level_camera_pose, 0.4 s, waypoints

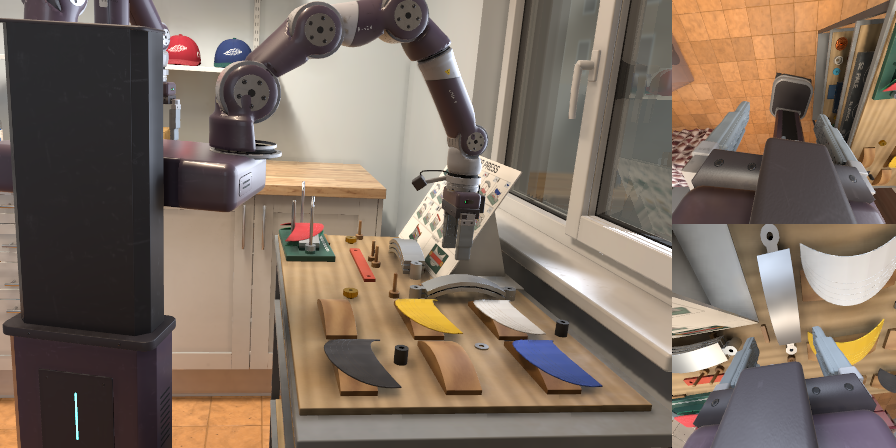R 268 333 1222, 0 100 0, 13 0 -99, 78. L -428 165 1480, 0 100 0, 99 0 -13, 94. Base. Camera 455, 1 24 97, 100 -6 0
R567583555500600500513500401078 L393541620500600500599500487094 B500500500

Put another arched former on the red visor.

R567599554500600500513500401066
